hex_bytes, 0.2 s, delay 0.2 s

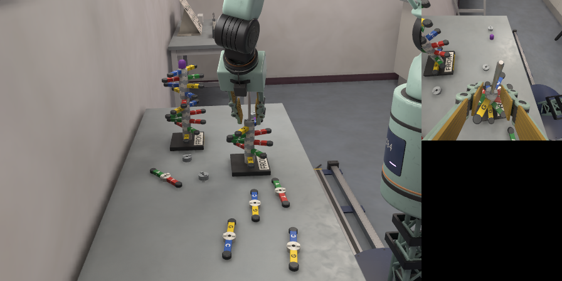R 97 466 1201, 12 84 53, 97 0 -23, 45. Camera 645, -2 41 91, 100 4 0

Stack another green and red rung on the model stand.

7D280D751800800800B6B
